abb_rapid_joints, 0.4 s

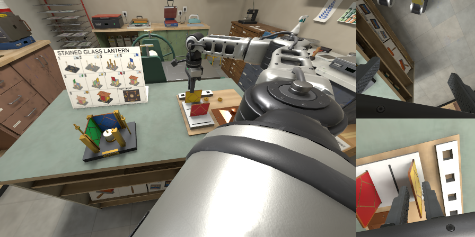R joints 87 90 -90 92 -90 87 -47, 357 -532 118, 0 0 -100, 75 -67 0, 22. L joints 136 49 -94 135 -47 91 -95, 237 149 300, 0 0 -100, 0 100 0, 110. Torso joints 468. Base. Head -53 47. Camera 88 -64 461, 41 -55 -73, -80 -60 0
T_ROB_R: MoveAbsJ [86.7,90.0,-89.5,91.5,-89.9,87.4,-46.8], vmax, fine, tool0;
T_ROB_R: g_MoveTo 22.3;
T_ROB_L: MoveAbsJ [135.6,49.2,-94.0,135.0,-47.4,90.8,-94.7], vmax, fine, tool0;
T_ROB_L: g_MoveTo 110.0;
Set_torso [467.9];
Set_base [0.0,0.0,0.0];
Set_head [-53.0,46.7];

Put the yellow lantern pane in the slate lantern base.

T_ROB_R: MoveAbsJ [84.7,89.7,-90.8,91.2,-90.0,84.0,-46.8], vmax, fine, tool0;
Set_head [-52.8,46.7];
